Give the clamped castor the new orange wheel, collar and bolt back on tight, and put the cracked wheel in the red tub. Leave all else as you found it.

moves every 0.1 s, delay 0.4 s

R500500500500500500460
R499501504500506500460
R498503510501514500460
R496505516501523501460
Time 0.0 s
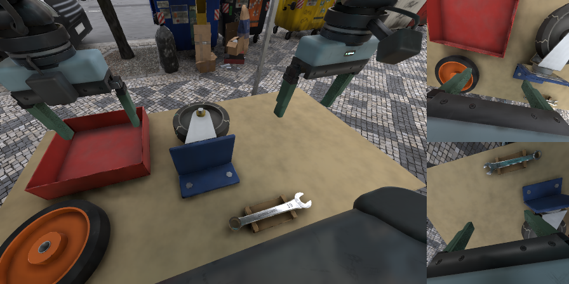C549 R545550312500600499404500472110e611488272 L444552299500600500596500528110e386509248

R494507522500532501460e489500512
R494508525500537500470e488505518
R494508527500539500500e488508519
R493508528500540501500e489510520
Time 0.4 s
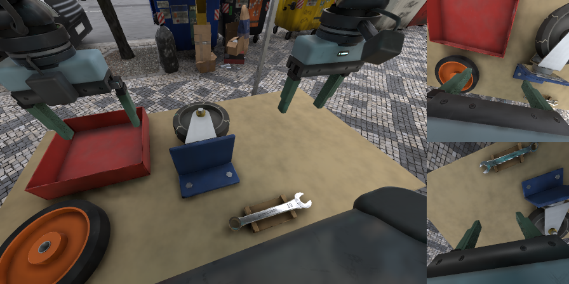C549 R545551315500600500401500486069e609488273 L444552299500600500596500528110e386509248

R493508527500540501500e490513521
R493510528500538500500e487511520
R493513531500534500500e486514521
R492516532501526500500e487519523
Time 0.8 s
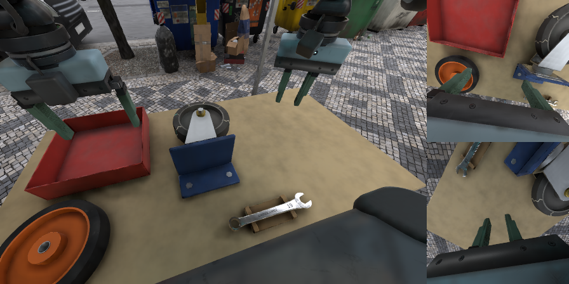C549 R542554326500600500409500541032e604489279 L444552299500600500596500528110e386509248

R492520532500518500500e486521523
R494519528500510501500e488520519
R496515520501504501500e492515513
R497509511501501500500e495508507
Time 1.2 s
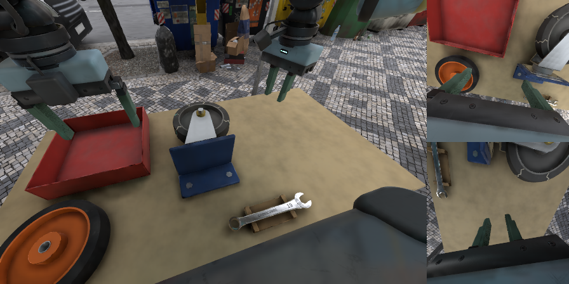C549 R539559339500600500443500582032e598494289 L444552299500600500596500528110e386509248

hold
hold
R501500500
B499500505
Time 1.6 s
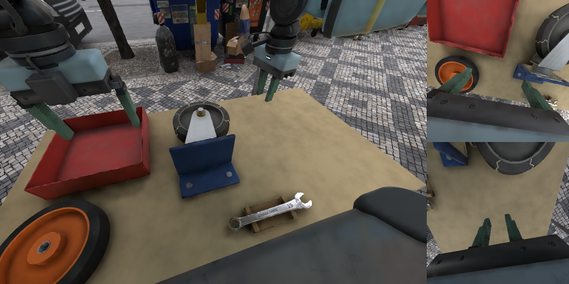C549 R537567350500600500455500589032e593502297 L444552299500600500596500528110e386509248

B498500518
B496499535
B494499550
B493498561
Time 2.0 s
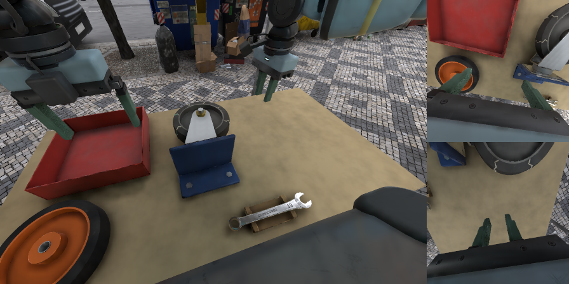C549 R537567350500600500455500589032e592503298 L444552299500600500596500528110e386509248

B493498566
R500500500 B493498564
B493499557
B494499546
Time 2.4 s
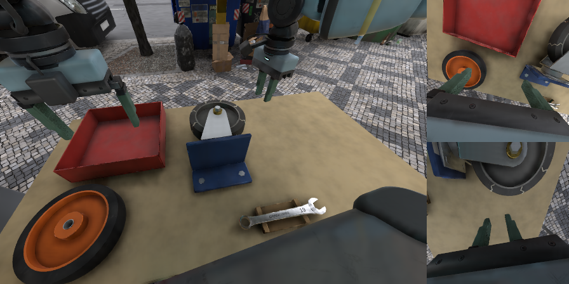C549 R537567350500600500455500589032e595503296 L444552299500600500596500528110e387509251

B496499531
B499500514
hold
hold
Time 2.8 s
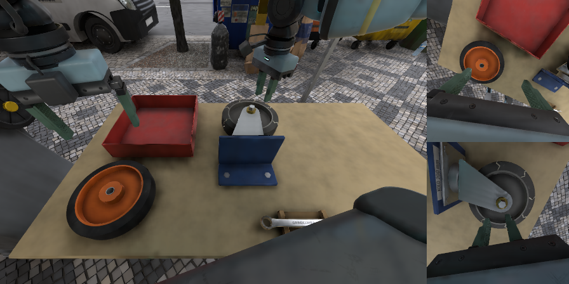C549 R537567350500600500455500589032e594503296 L444552299500600500596500528110e387509251

hold
hold
hold
hold
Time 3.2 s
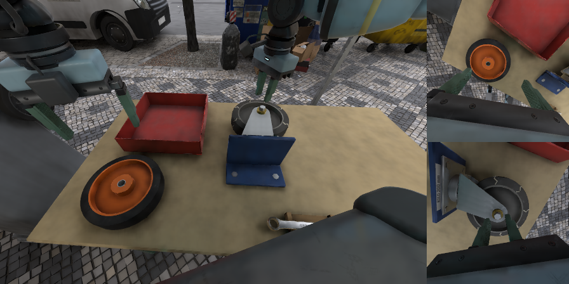C549 R537567350500600500455500589032e592503297 L444552299500600500596500528110e386509248

R502507501
R505515501
R507520501
R505521502
R503518501
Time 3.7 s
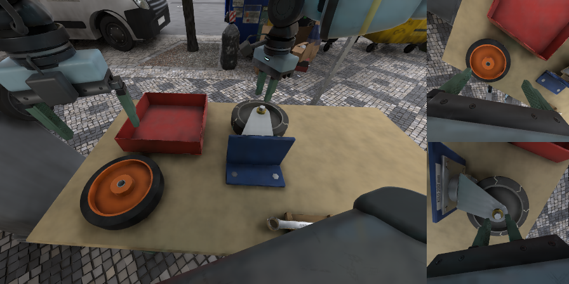C549 R537567350500600500455500589032e592503298 L444552299500600500596500528110e386509248

R501514500500501500500
R500507500
R500502500
hold
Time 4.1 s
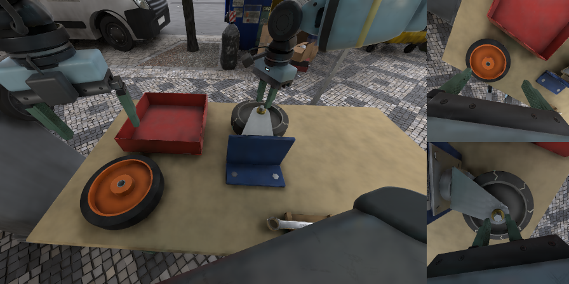C549 R539575351500600500455500589032e594506298 L444552299500600500596500528110e386509248

R500500500500500500468
hold
hold
hold
hold
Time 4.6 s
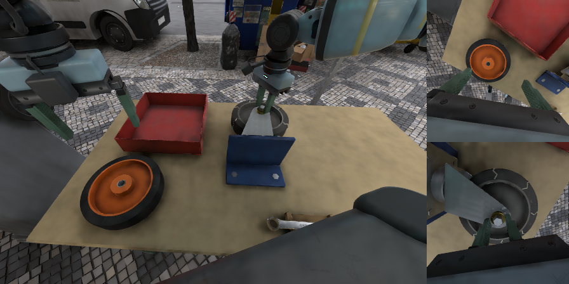C549 R539579351500600500455500589032e594507299 L444552299500600500596500528110e386509248

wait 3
R500500500500478500500
R500500500500456500500
R500500500500450500500
R500500500501449500500
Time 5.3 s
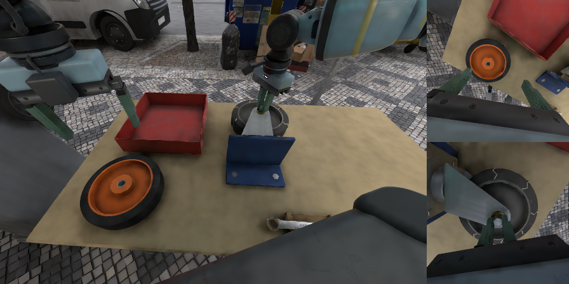C549 R539579351500600500455500589018e594507299 L444552299500600500596500528110e386509248

R500500500501449500500
R500500500501449500500e504509502
R500500500501449499500
R501500500501448499500
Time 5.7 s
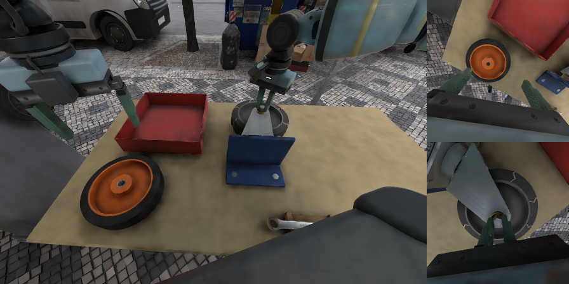C549 R539579351500600500417500556018e595509300 L444552299500600500596500528110e386509248

R501500500500448500500
R501500500500449499500
R501499500500449499500e502508502
R501499500501449500500
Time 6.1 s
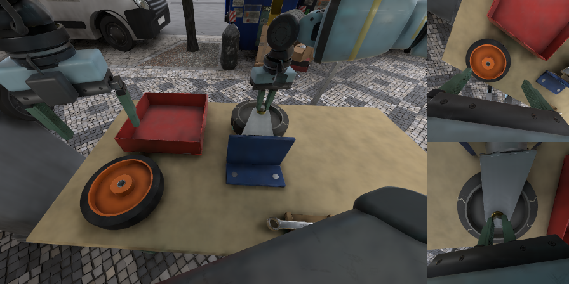C549 R539579351500600500402500482018e596513300 L444552299500600500596500528110e386509248

R501499500501449500500
R501499501501449499500
R501499501501448499500
R501499501501448499500
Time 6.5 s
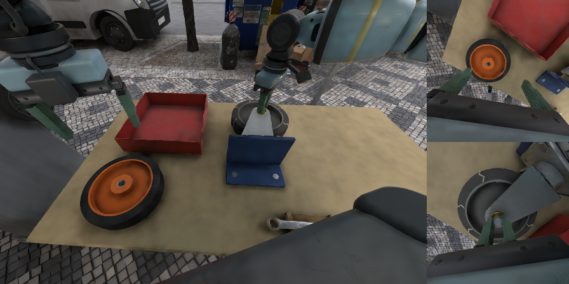C549 R539579351500600500443500418018e597515301 L444552299500600500596500528110e386509248

R501499501501449499500e502507501
R501499501501449499500
R501499501501449500500
R501499501501449500500
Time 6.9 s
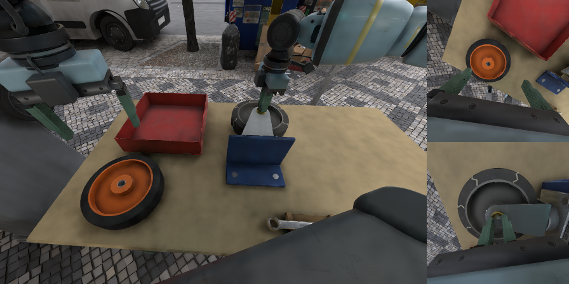C549 R539579351500600500517500401018e598517301 L444552299500600500596500528110e386509248

R501499501501449500500
R501499501502449500500
R501499501502449500500e502506501
R501499501501451500500
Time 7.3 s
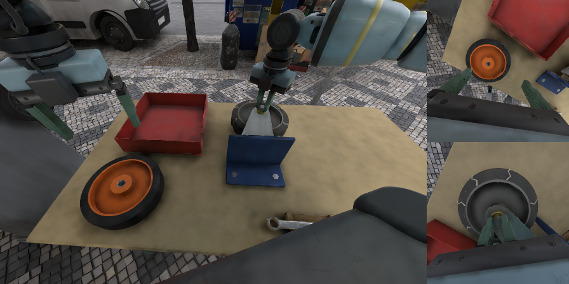C549 R539579351500600499581500442018e598520302 L444552299500600500596500528110e386509248

R501499501501460500500
R501499501501471500511
R501499501501484500500
hold
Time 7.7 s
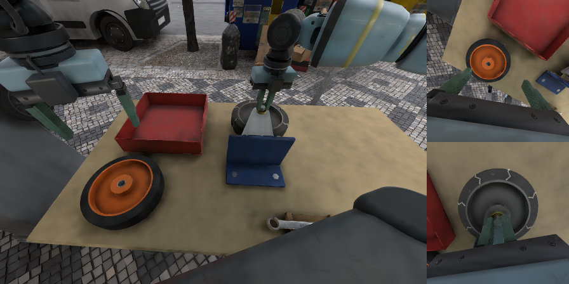C549 R539579351500600500599500515018e599521302 L444552299500600500596500528110e386509248

hold
R499501500500504500500
R499501500499523500500
R500500500499544500500e499499500
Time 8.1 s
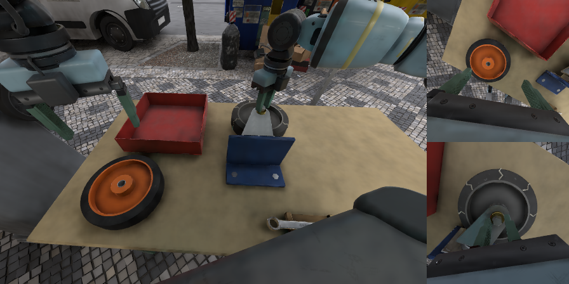C549 R539579351500600500582500557029e599522302 L444552299500600500596500528110e386509248

R500499500500553500500
R500500500500555500500
R499500500500555501500
R500500500499554501500e500497499
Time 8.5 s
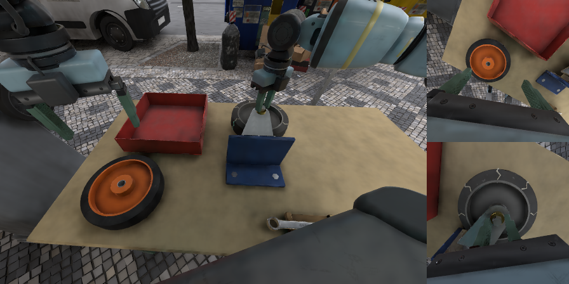C549 R539579351500600500589500545029e599522302 L444552299500600500596500528110e386509248

R500499500499554500500
R500500500500555500500
R500500500500555500500e500497499
R500500500499555500500
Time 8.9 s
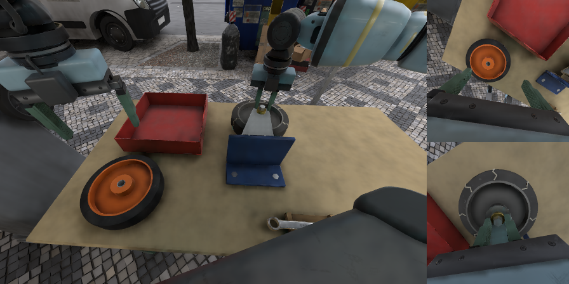C549 R539579351500600500594500466029e598520302 L444552299500600500596500528110e386509248

R500501500499555501500
R500500500500555501500
R500500499500555500500
R500499500499555500500e498497500
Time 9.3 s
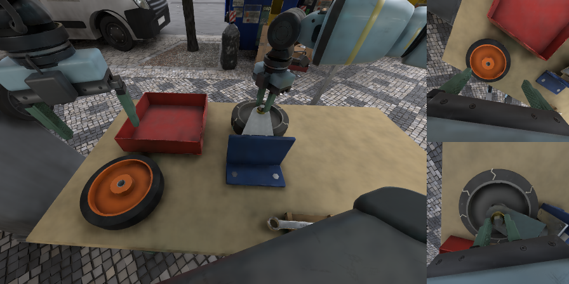C549 R539578351500600500539500408029e598518301 L444552299500600500596500528110e386509248

R500500500499554500500
R500501500499555500500
R500500500500555501500
R500499500500555501500
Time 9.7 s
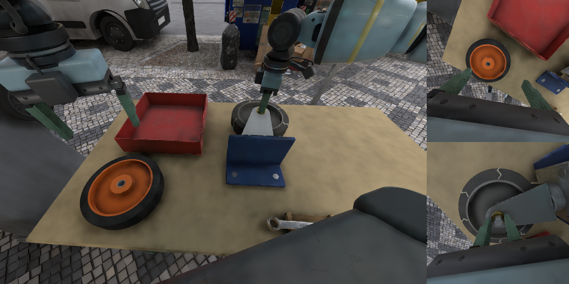C549 R539578351500600500457500410029e597515301 L444552299500600500596500528110e386509248

R500500500500555500500e498495499
R499500500500555500500
R500500500499555501500
R500500500499555501500
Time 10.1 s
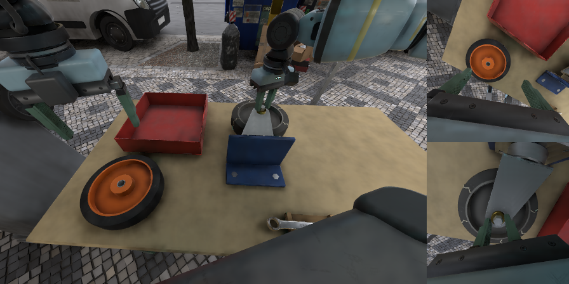C549 R539578351500600500405500470029e596513300 L444552299500600500596500528110e386509248

R500500500500555500500
R500500500500553500500
R500500500500545501500e498495499
R500500500499535500500
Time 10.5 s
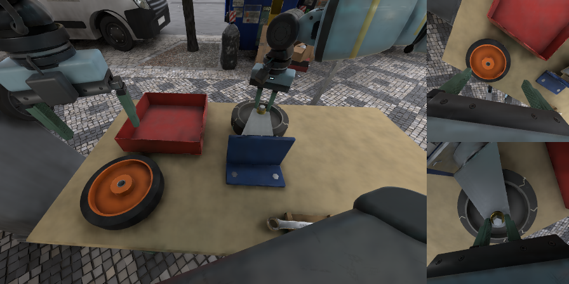C549 R539579351500600500414500551029e595510300 L444552299500600500596500528110e386509248

R500500500499520500500
hold
hold
R500500500501500500471
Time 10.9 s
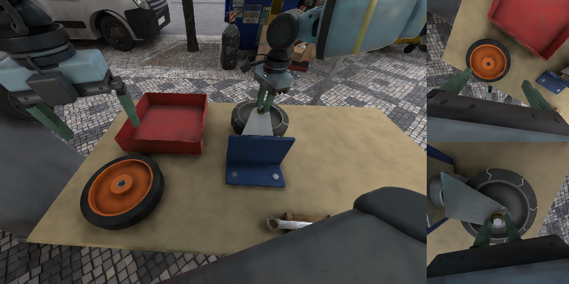C549 R539579351500600500474500596029e594507299 L444552299500600500596500528110e386509248

hold
hold
hold
hold
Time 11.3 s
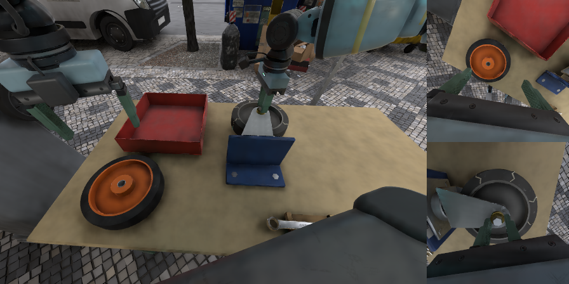C549 R539579351500600500491500600029e593506299 L444552299500600500596500528110e386509248

hold
R500500500500476500500
R500500500500453500500
R500500500500446500500
R500500500500446499500
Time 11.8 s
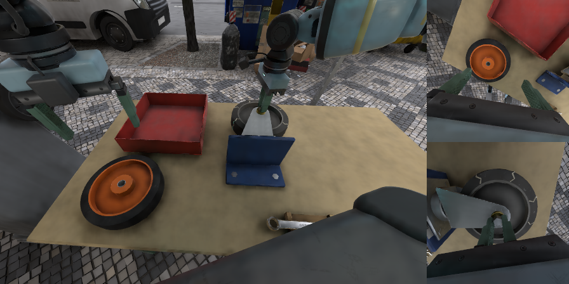C549 R539579351500600500491500600018e593506299 L444552299500600500596500528110e386509248

R500500500501445499500e504509502
R500500500501445500500
R500500500500445500500
R500500500500446500500
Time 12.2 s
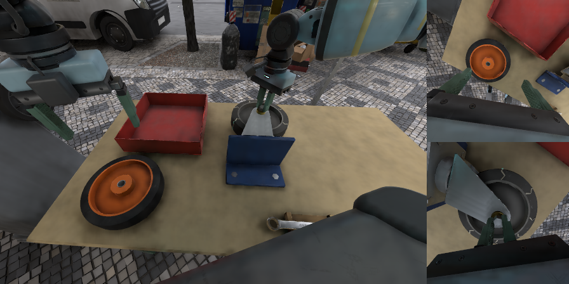C549 R539579351500600500432500574018e594508299 L444552299500600500596500528110e386509248

R500500500501446500500
R501500500501445500500e504510502
R501500500501445500500
R501500500501445499500
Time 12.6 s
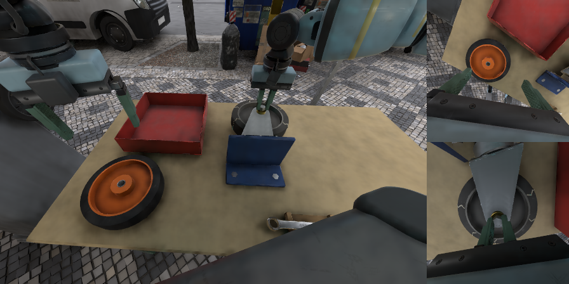C549 R539579351500600500400500500018e596511300 L444552299500600500596500528110e386509248

R501500500501446499500
R501500501500445499500
R501500501501445499500
R501500501501445499500e502506501
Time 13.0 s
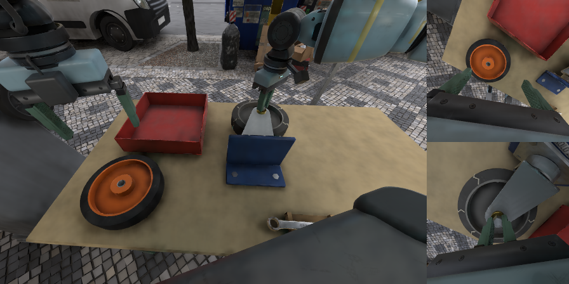C549 R539578351500600500433500426018e597515301 L444552299500600500596500528110e386509248

R501500501501445499500
R501500501501445500500
R501500501501445500500e503506500
R501500501501445499500
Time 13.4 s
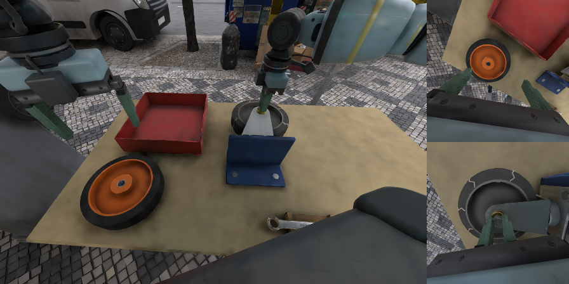C549 R539578351500600500509500400018e598516301 L444552299500600500596500528110e386509248

R501500501501445500500
R501500501501446500500
R501500501502446500500e502506501
R501499501502447500500
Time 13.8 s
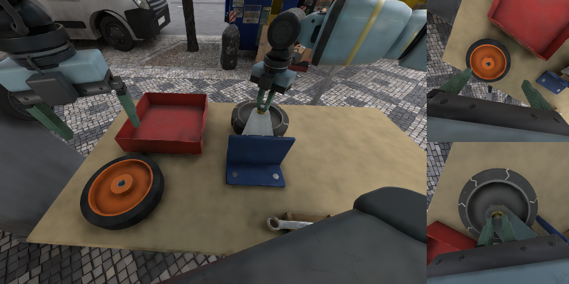C549 R539578351500600499580500440018e598519302 L444552299500600500596500528110e386509248

R501500501501454500500
R501500501501464500511
R501500501501480500500
hold
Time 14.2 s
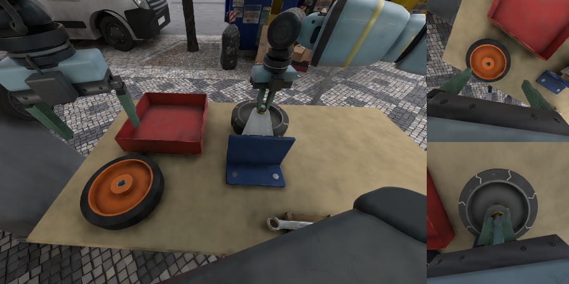C549 R539578351500600500598500518018e599521302 L444552299500600500596500528110e386509248

hold
R499499500500504500500
R499499500500523500500
R500500500499544500500e498499501
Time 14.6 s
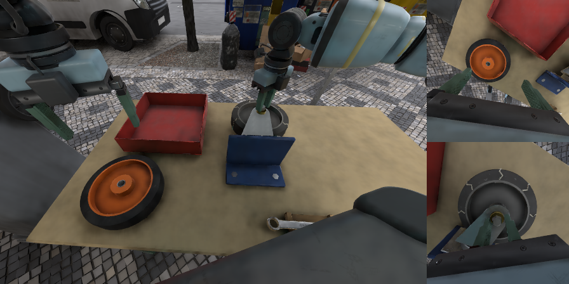C549 R539578351500600500582500558029e599522302 L444552299500600500596500528110e386509248

R500500500499553500500
R500501500500555500500
R500500500500555500500
R500500499499554501500e501499499
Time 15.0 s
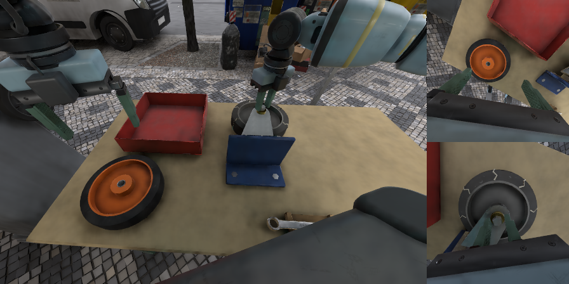C549 R539578351500600500593500537029e599521302 L444552299500600500596500528110e386509248

R500500500500554501500
R500500500500555500500
R500499500499555500500
R500500500499555500500e499496499
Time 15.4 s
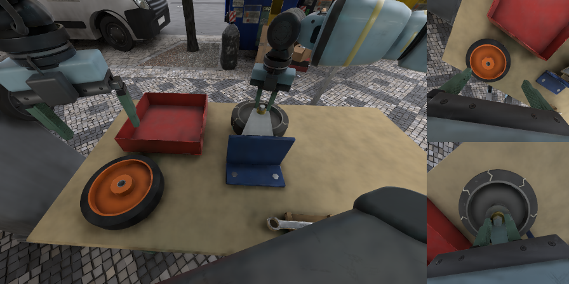C549 R539578351500600500590500456029e598519302 L444552299500600500596500528110e386509248

R500500500500555500500
R500500500500554500500
R500500500499555501500
R499500500499555501500e500498499
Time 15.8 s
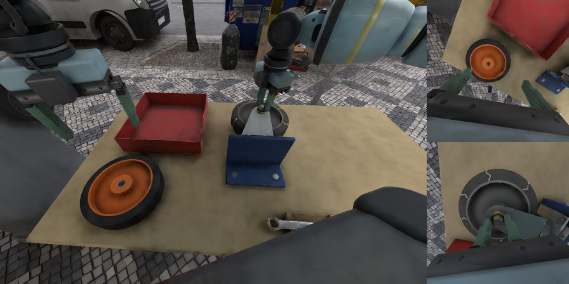C549 R539578351500600500528500404029e598518301 L444552299500600500596500528110e386509248

R500500500500555500500
R500500500500555500500
R500500500499555501500
R500500500499554501500
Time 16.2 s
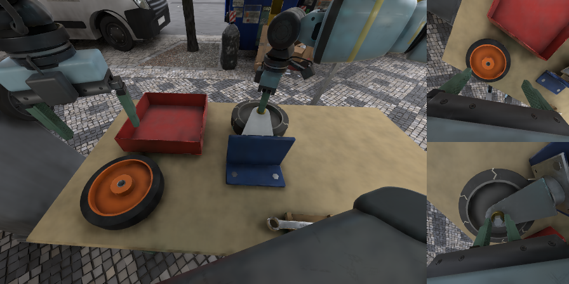C549 R539578351500600500448500414029e597515301 L444552299500600500596500528110e386509248

R500500500500554500500
R500500500500555500500e498495499
R500500500499555500500
R500500500499555501500
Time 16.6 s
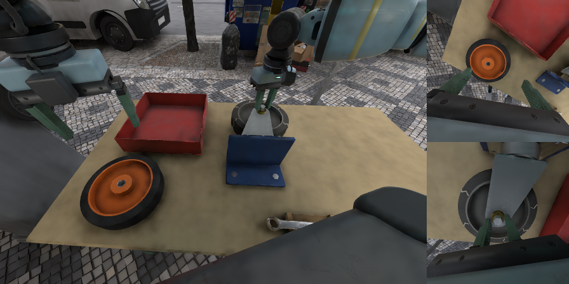C549 R539578351500600500402500481029e597513300 L444552299500600500596500528110e386509248

R500500500500555501500
R500500500500553500500
R500499500500546500500
R500500500500536500500e499497499
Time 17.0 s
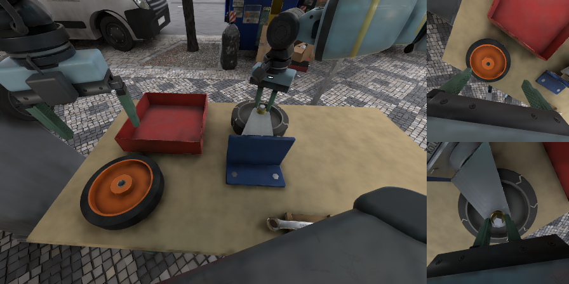C549 R539578351500600500419500559029e595510300 L444552299500600500596500528110e386509248

R500500500500520500500
R500501500
hold
R500500500500499500471
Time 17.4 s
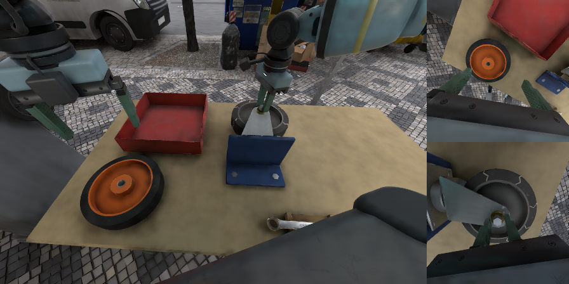C549 R539578351500600500480500598029e594506299 L444552299500600500596500528110e386509248

hold
hold
hold
hold
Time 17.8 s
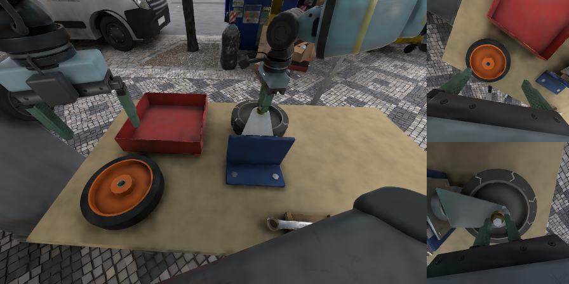C549 R539578351500600500491500600029e593506299 L444552299500600500596500528110e386509248

hold
R500500500500477500500
R500500500500454500500
R500500500500446500500
R500500500500446500500
R500500500501445500500
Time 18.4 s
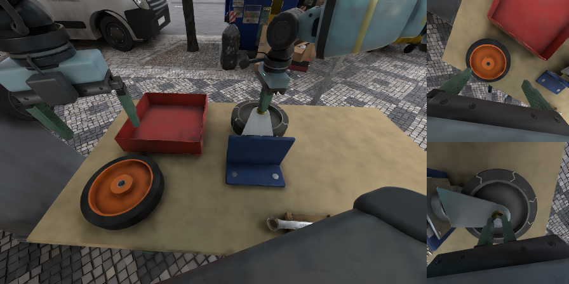C549 R539578351500600500491500600018e593506299 L444552299500600500596500528110e386509248

R500500500501445500500
R500500500501445500500e504509502
R500500500501445499500
R500500500501445499500
